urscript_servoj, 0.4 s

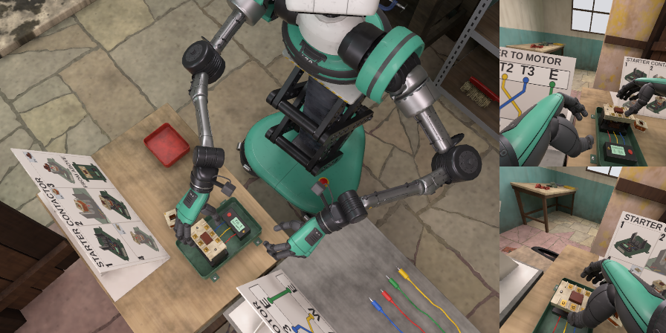R joints 80 3 -62 63 -143 67 -110, 670 109 947, 6 40 -92, 99 -13 0, 70, tips 15 4 124, 21 89 126, 4 90 125, -12 90 122, -27 88 110. L joints 20 66 -8 115 66 -43 59, 561 256 969, 28 -66 -70, -95 -29 -11, 36, tips 15 -22 124, 24 -72 125, 7 -72 125, -10 -40 66, -22 -39 60. Torso joints 218. Base. Camera 851 459 2217, -29 -28 -92, -68 74 -1
servoj([1.4026, 0.0452, -1.0828, 1.1064, -2.4894, 1.1741, -1.9251]) # right
rq_move(68) # right
set_thumb([0.015, 0.004, 0.124]) # right
set_index([0.021, 0.089, 0.126]) # right
set_middle([0.004, 0.090, 0.125]) # right
set_ring([-0.012, 0.090, 0.122]) # right
set_little([-0.027, 0.088, 0.110]) # right
servoj([0.3493, 1.1517, -0.1433, 2.0152, 1.1449, -0.7501, 1.0322]) # left
rq_move(160) # left
set_thumb([0.015, -0.022, 0.124]) # left
set_index([0.024, -0.072, 0.125]) # left
set_middle([0.007, -0.072, 0.125]) # left
set_ring([-0.010, -0.040, 0.066]) # left
set_little([-0.022, -0.039, 0.060]) # left
set_torso([0.218])
set_base([0.000, 0.000, 0.0000])

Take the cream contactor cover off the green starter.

rq_move(67) # right
set_ring([-0.013, 0.090, 0.122]) # right
set_little([-0.028, 0.091, 0.108]) # right
servoj([0.6761, 1.0225, -0.3669, 1.7916, 1.4019, -0.9872, 0.5652]) # left
set_thumb([0.015, -0.021, 0.124]) # left
set_ring([-0.010, -0.041, 0.066]) # left
set_little([-0.021, -0.039, 0.060]) # left
